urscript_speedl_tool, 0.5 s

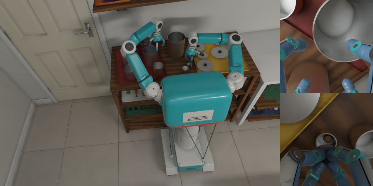R 278 1189 1179, 0 100 -1, -100 0 -6, 7, tips 0 -10 121, 10 0 121, 0 10 122, -11 0 122. L 16 1085 1258, -3 100 7, -100 -3 -3, 76, tips 0 44 123, 44 0 123, 0 -45 123, -44 0 123. Base. Camera 1267, -9 80 59, 99 11 0

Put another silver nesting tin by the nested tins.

speedl(in_tool([0.000, 0.000, 0.000, 0.00, 0.00, 0.00]), a=5) # right
rq_move(255) # right
set_thumb([0.000, 0.000, 0.000]) # right
set_index([0.000, 0.000, 0.000]) # right
set_middle([0.000, 0.000, 0.000]) # right
set_ring([0.000, 0.000, 0.000]) # right
speedl(in_tool([-0.133, 0.197, -0.001, -0.02, -0.07, 0.10]), a=5) # left
rq_move(102) # left
set_thumb([0.000, 0.000, 0.000]) # left
set_index([0.000, 0.000, 0.000]) # left
set_middle([0.000, 0.000, 0.000]) # left
set_ring([0.000, 0.000, 0.000]) # left
set_base([0.000, 0.000, 0.000])
